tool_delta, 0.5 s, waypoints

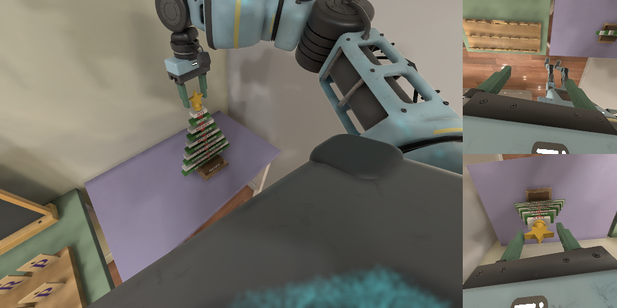R -113 264 445, -1 100 0, -62 -1 -78, 64. L -448 5 -20, 0 100 0, 84 0 55, 110. Base. Head -33 50. Camera 614, 0 77 64, 100 0 0

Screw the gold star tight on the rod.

R500500500500501380466 L500500500500500500500 B500500500 E498500
